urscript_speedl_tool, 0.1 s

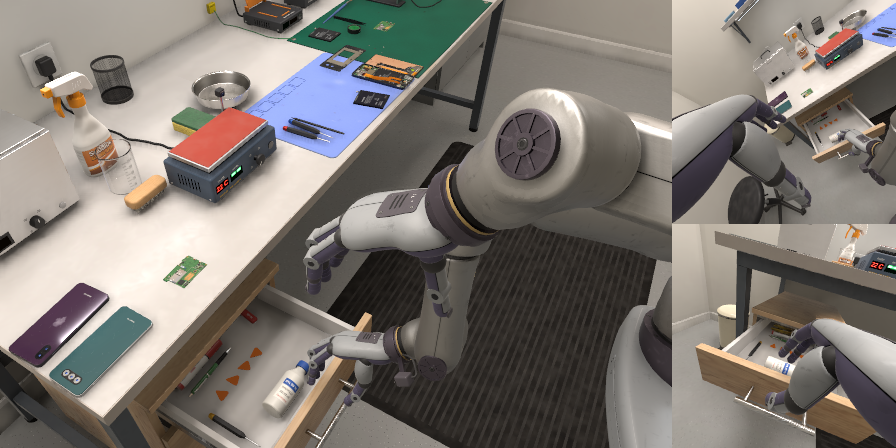R -12 910 498, -38 89 -25, -84 -22 49, 60, tips 17 13 137, 26 90 138, 5 90 138, -15 90 134. L 47 429 351, 0 100 0, 90 0 -44, 106, tips 17 12 136, 28 -115 137, 6 -116 138, -18 -116 134. Camera 1537, 0 70 72, 100 0 0

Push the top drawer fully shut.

speedl(in_tool([-0.020, -0.166, 0.037, -0.48, 0.10, -0.19]), a=5) # right
rq_move(110) # right
set_thumb([0.000, 0.000, 0.000]) # right
set_index([0.000, 0.000, 0.000]) # right
set_middle([0.000, 0.000, 0.000]) # right
set_ring([0.000, 0.000, 0.000]) # right
speedl(in_tool([0.000, 0.000, 0.000, 0.00, 0.00, 0.00]), a=5) # left
rq_move(0) # left
set_thumb([0.000, 0.000, 0.000]) # left
set_index([0.000, 0.000, 0.000]) # left
set_middle([0.000, 0.000, 0.000]) # left
set_ring([0.000, 0.000, 0.000]) # left
